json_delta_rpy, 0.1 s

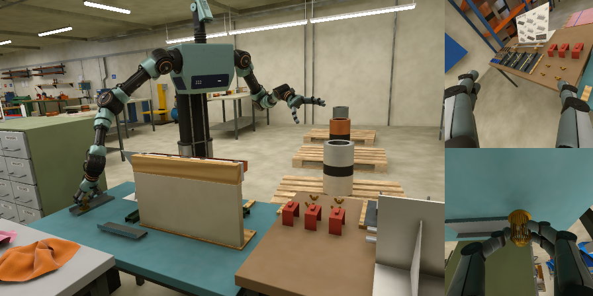R 25 -680 85, -47 -25 -84, 47 -88 0, 25, tips 0 -20 145, 12 20 146, -12 25 146. L 535 286 427, 91 -14 -39, -34 -78 -52, 126, tips 0 75 145, 12 -74 147, -12 -74 147. Base. Camera 1501 -826 614, -82 52 -23, 55 84 -6

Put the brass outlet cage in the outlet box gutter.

{"right": {"position": {"x": 0.7, "y": -0.6, "z": 1.5}, "rotation": {"roll": -0.1, "pitch": 0.6, "yaw": 0.3}, "grip": 0.08}}
